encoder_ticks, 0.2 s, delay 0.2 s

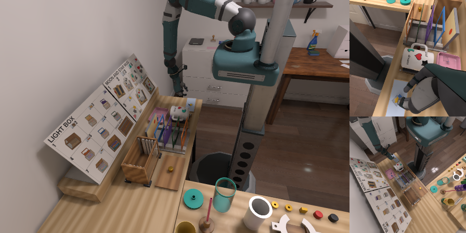R joints 14 69 105 25 -83, 348 -105 141, -47 -50 -73, 9 80 -60, 6, tips 15 31 124, 15 62 125, 7 43 74. Torso joints 936. Base. Camera 39 922 849, 28 -71 -65, -94 -33 -5
2209,2835,3247,2333,1105,6,15,31,124,15,62,125,7,43,74,936,0,0,2048

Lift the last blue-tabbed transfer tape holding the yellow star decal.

2234,2940,3172,2277,1229,7,16,31,124,15,62,125,7,43,74,936,0,0,2048
